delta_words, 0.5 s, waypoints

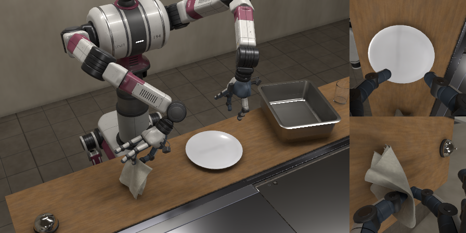R -147 1114 1175, -61 71 -35, -61 -71 -35, 0, tips 0 -8 144, 23 78 145, 0 9 147, -23 87 141. L 220 1039 1369, -12 99 -7, 46 0 -89, 48, tips 0 33 145, 23 -102 129, 0 -32 147, -23 -100 131. Camera 1231, -1 61 79, 100 1 0

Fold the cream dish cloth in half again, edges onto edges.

R right 50 down 41 away 29 tipright 1t500525485i500501500m500463475r500500500 L right 0 close 1t500500500i500499500m500500500r500497497
